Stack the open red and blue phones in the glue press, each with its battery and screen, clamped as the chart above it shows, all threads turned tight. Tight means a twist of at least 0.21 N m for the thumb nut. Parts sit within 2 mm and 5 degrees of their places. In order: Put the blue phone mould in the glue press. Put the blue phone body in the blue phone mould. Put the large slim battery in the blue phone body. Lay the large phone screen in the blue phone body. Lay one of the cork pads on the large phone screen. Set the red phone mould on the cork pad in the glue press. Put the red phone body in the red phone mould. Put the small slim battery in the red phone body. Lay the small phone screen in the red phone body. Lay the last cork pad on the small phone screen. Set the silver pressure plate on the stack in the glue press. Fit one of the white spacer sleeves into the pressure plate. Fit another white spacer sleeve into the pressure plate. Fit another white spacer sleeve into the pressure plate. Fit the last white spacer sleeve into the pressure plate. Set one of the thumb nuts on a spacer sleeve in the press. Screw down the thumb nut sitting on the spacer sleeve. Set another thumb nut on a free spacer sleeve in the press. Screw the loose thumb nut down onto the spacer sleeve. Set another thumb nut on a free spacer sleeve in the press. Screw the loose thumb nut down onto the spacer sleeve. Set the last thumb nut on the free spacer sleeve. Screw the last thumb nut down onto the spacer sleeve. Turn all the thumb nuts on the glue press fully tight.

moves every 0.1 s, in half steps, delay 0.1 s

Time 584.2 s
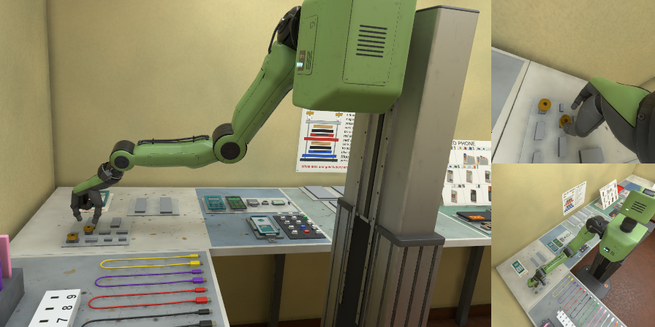C513 R395608499498600501402498522020t515523624i515571626m507544574r490540566e492546502

R503526503500498500500
R503522501
R502520499501498502500
R500512500
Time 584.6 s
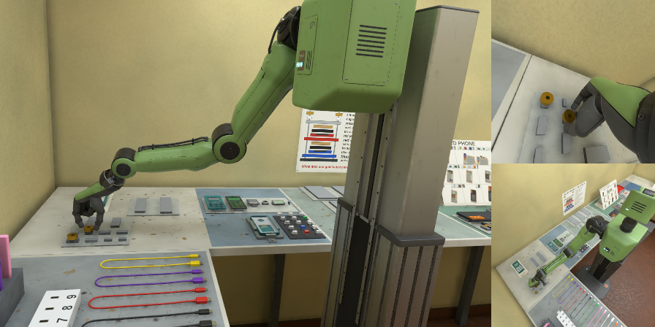C513 R396613499498600501402498521020t515523624i515571626m507544574r490540566e492546502

R500504500500500500500
hold
Rt500504500i500495500
Rt500510500i500494500
Rt500507500i500494500
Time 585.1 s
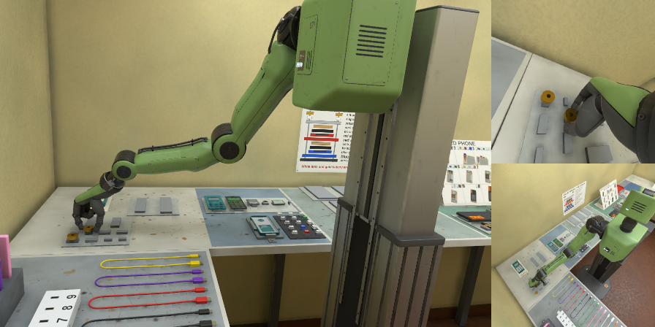C513 R396614499498600500402498521017t515525624i515569626m507544574r490540566e492546501

Ri500494500
Rt500501499i500494498
Rt501506498i502491497m500500497r500500497
hold
